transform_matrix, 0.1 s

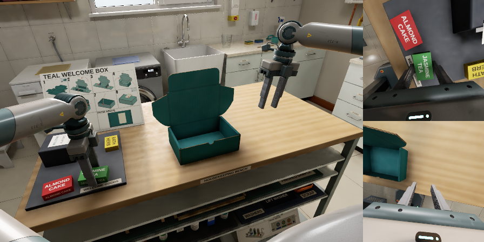R 643 -274 163, -1 15 -99, 7 -99 -15, 50. L 605 395 30, -1 0 -100, 100 -8 -1, 63. Base. Camera 17 220 539, 84 -20 -51, -26 -97 -5
right matrix: 0.998 0.068 -0.009 0.643 0.069 -0.986 0.151 -0.274 0.001 -0.151 -0.988 0.163; gripper: 0.050
left matrix: 0.082 0.997 -0.007 0.605 0.997 -0.082 -0.003 0.395 -0.003 -0.007 -1.000 0.030; gripper: 0.063
base: 0.000 0.000 0.000

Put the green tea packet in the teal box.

right matrix: 0.998 0.068 -0.009 0.643 0.069 -0.986 0.152 -0.274 0.001 -0.152 -0.988 0.163
left matrix: 0.083 0.997 -0.007 0.604 0.997 -0.083 -0.002 0.396 -0.003 -0.007 -1.000 0.030; gripper: 0.060
